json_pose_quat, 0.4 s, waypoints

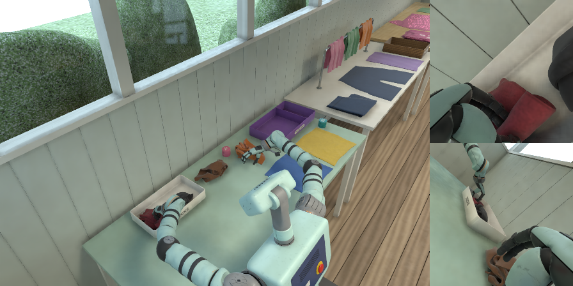R 572 -475 116, 23 34 -91, 52 75 41, 53, tips 13 6 104, 18 72 105, 4 72 105. L 715 67 35, 9 2 -100, -97 -24 -10, 23, tips 13 -21 105, 18 -57 106, 4 -56 106. Base. Camera -221 643 1267, 55 -59 -59, -75 -66 -5
{"right": {"position": [0.572, -0.475, 0.116], "rotation": [0.061, 0.292, 0.933, 0.201], "gripper": 0.053, "thumb": [0.013, 0.006, 0.104], "index": [0.018, 0.072, 0.105], "middle": [0.004, 0.072, 0.105]}, "left": {"position": [0.715, 0.067, 0.035], "rotation": [0.038, -0.788, 0.614, -0.030], "gripper": 0.023, "thumb": [0.013, -0.021, 0.105], "index": [0.018, -0.057, 0.106], "middle": [0.004, -0.056, 0.106]}, "base": [0.000, 0.000, 0.000]}

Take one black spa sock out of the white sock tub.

{"right": {"gripper": 0.054}, "left": {"position": [0.713, 0.066, 0.055], "rotation": [0.030, -0.788, 0.615, -0.021], "gripper": 0.030, "thumb": [0.013, -0.017, 0.105], "index": [0.018, -0.062, 0.105], "middle": [0.003, -0.062, 0.106]}}
